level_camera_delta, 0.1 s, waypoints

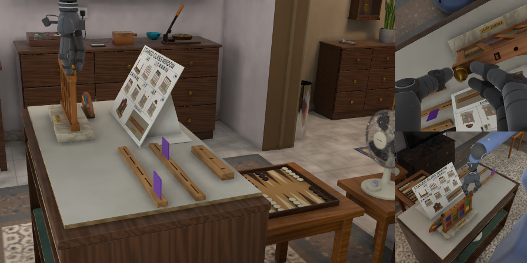R -397 347 1550, 0 100 0, 11 0 99, 27, tips 0 -25 177, 15 24 178, -15 24 178. Base. Camera 610, 1 34 94, 100 -4 0

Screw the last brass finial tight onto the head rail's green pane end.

R502501499500454500499t500500500i500500499m500500500 B500501500
